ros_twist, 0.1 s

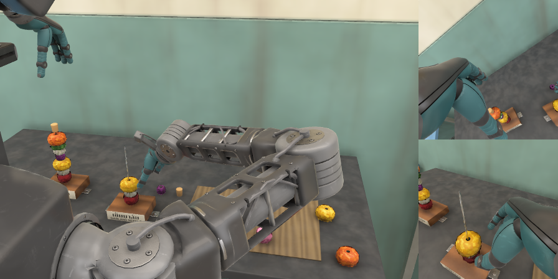R 572 -35 109, -9 49 -87, 98 19 0, 38, tips 15 10 125, 15 83 126, 7 43 72, -10 40 64. L 545 148 414, 0 0 -100, -100 0 0, 96, tips 15 12 123, 21 -106 124, 4 -106 125, -13 -107 122. Base. Camera -303 -411 681, 88 19 -44, 21 -98 -1

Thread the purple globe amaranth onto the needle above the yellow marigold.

right_twist: {linear: {x: 0.139, y: -0.078, z: -0.037}, angular: {x: 0.00, y: -0.01, z: 0.42}}
right_gripper: {position: 0.038}
right_thumb: {thumb_x: 0.000, thumb_y: 0.000, thumb_z: 0.000}
right_index: {index_x: 0.000, index_y: 0.000, index_z: 0.000}
right_middle: {middle_x: 0.000, middle_y: 0.000, middle_z: 0.000}
right_ring: {ring_x: 0.000, ring_y: 0.000, ring_z: 0.000}
left_twist: {linear: {x: 0.000, y: 0.000, z: 0.000}, angular: {x: 0.00, y: 0.00, z: 0.00}}
left_gripper: {position: 0.096}
left_thumb: {thumb_x: 0.000, thumb_y: 0.000, thumb_z: 0.000}
left_index: {index_x: 0.000, index_y: 0.000, index_z: 0.000}
left_middle: {middle_x: 0.000, middle_y: 0.000, middle_z: 0.000}
left_ring: {ring_x: 0.000, ring_y: 0.000, ring_z: 0.000}
cmd_vel: {linear: {x: 0.000, y: 0.000}, angular: {z: 0.00}}
